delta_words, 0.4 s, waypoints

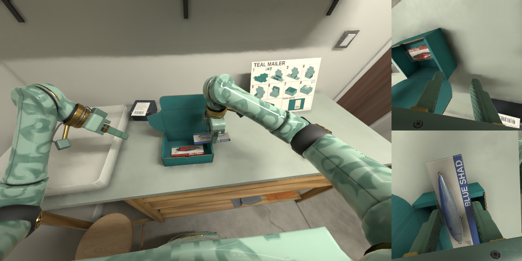R 68 413 337, 0 100 0, 11 0 -99, 46. L -272 369 303, 48 85 19, -80 34 49, 40. Base. Head -6 49. Camera 548, 0 75 66, 100 0 0

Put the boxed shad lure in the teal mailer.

R left 95 down 30 near 3 cw 1 close 3 L right 0 tipaway 0 B500500500
